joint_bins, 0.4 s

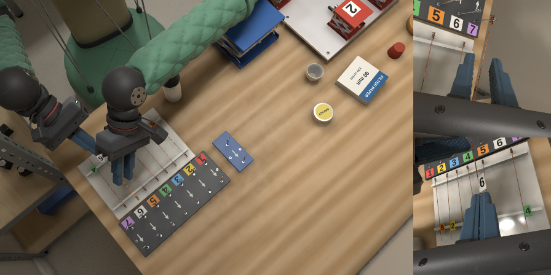R joints -1 6 -2 127 21 -81 4, 669 -196 921, 65 30 -69, 18 -95 -24, 0. L joints 47 19 -68 103 -152 64 95, 759 -172 928, 52 -47 -71, 15 -77 62, 20. Torso joints 795. Camera 994 -89 1734, -26 14 -96, 51 86 -1

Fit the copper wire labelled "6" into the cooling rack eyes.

126 129 128 128 127 132 126 4 126 138 133 136 134 121 126 166 129
